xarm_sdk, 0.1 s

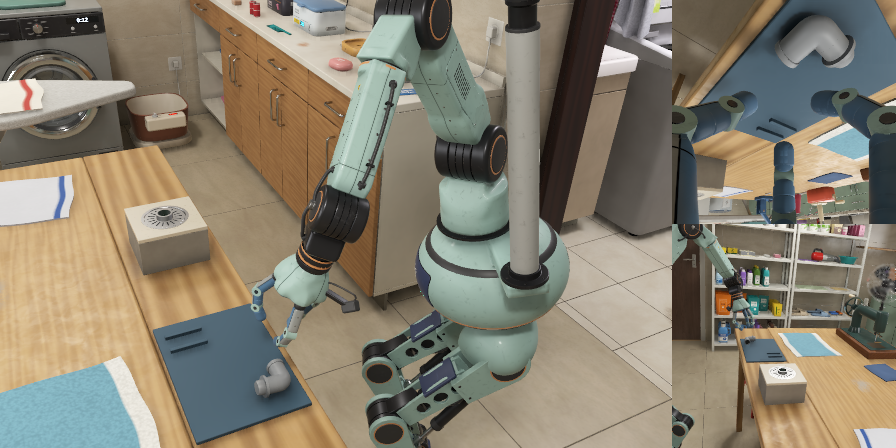R 344 351 114, 38 -9 -92, 74 63 24, 47, tips 0 -31 146, 28 16 146, -27 16 146. Base. Camera 290 1215 831, -4 -86 -51, -100 3 3
arm.set_servo_cartesian([344.5, 350.7, 114.1, 165.3, 17.9, 125.8])
arm.set_gripper_position(282)
arm.move_thumb(0.0, -31.4, 146.3)
arm.move_index(27.7, 15.9, 146.2)
arm.move_middle(-27.1, 15.5, 146.0)
base.move(0.0, 0.0, 0.0)

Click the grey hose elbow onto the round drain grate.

arm.set_servo_cartesian([322.1, 383.9, 102.3, 163.8, 19.3, 125.3])
arm.move_thumb(0.0, -31.0, 146.3)
arm.move_index(27.8, 16.1, 146.1)
arm.move_middle(-27.2, 15.7, 145.9)
